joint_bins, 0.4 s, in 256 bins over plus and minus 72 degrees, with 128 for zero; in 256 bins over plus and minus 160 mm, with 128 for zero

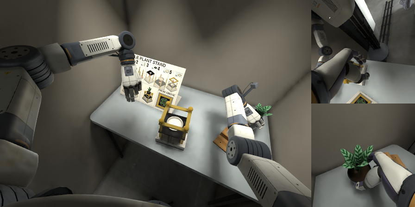R joints 48 3 4 40 -50 -101 154, 631 -437 907, 31 -53 -79, -87 -50 0, 75, tips 15 2 124, 24 93 125, 6 90 125, -10 40 59, -19 38 58. L joints 93 37 -99 74 127 -103 -117, 521 211 1078, 0 0 -100, 91 41 0, 36, tips 15 -22 124, 23 -72 125, 6 -72 125, -10 -40 66, -21 -39 60. Torso joints 789. Base. Camera 127 15 1498, 65 13 -75, 19 -98 0

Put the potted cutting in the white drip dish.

127 128 127 135 127 123 123 159 128 128 128 128 128 128 128 128 128 128 128 128 128 128 128 128 128 128 128 128 128 128 95 128 128 128 128 128 128 128 128 128 128 128 128 128 128 128 128 128 128 128
